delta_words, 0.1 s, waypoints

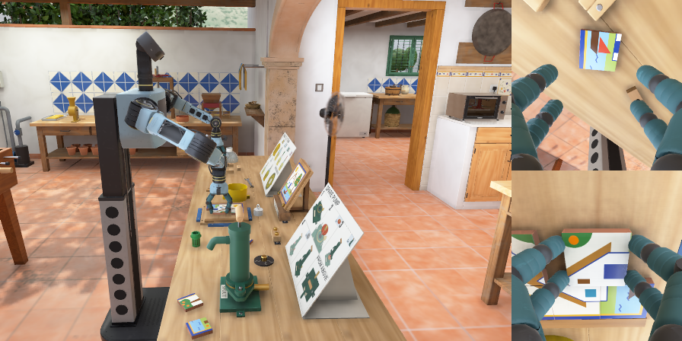R -159 674 1634, -1 100 0, -100 -1 -7, 52, tips 19 -34 131, 19 34 131, -19 34 131, -19 -34 131. L -231 596 2246, 0 100 0, 76 0 -65, 67, tips 19 42 131, 19 -41 131, -19 -41 131, -19 41 131. Base. Camera 706, 0 29 96, 100 -1 0

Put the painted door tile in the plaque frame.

R down 4 tipright 1 close 14t500511498i500483497m500483497r500517497 L left 1 cw 1 close 1t500500500i500499500m500500500 B500499500
